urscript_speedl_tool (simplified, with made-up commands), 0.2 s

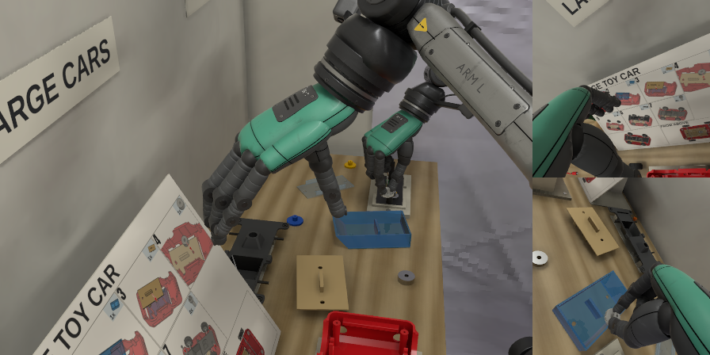R 204 559 935, -1 100 0, -91 -1 -42, 0, tips 15 35 124, 16 55 126, 7 44 66, -10 41 59, -22 41 54. L 3 314 482, 0 100 0, 99 0 15, 96, tips 15 12 123, 21 -106 124, 4 -106 125, -13 -107 122, -28 -104 102. Base. Camera 654, -1 50 87, 100 3 0

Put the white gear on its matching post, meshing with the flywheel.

right: speedl(in_tool([-0.113, -0.083, 0.001, -0.01, 0.01, 0.67]), a=5)
right: rq_move(255)
right: set_thumb([0.000, 0.000, 0.000])
right: set_index([0.000, 0.000, 0.000])
right: set_middle([0.000, 0.000, 0.000])
right: set_ring([0.000, 0.000, 0.000])
right: set_little([0.000, 0.000, 0.000])
left: speedl(in_tool([0.000, 0.000, 0.000, 0.00, 0.00, 0.00]), a=5)
left: rq_move(0)
left: set_thumb([0.000, 0.000, 0.000])
left: set_index([0.000, 0.000, 0.000])
left: set_middle([0.000, 0.000, 0.000])
left: set_ring([0.000, 0.000, 0.000])
left: set_little([0.000, 0.000, 0.000])
set_base([0.000, 0.000, 0.00])
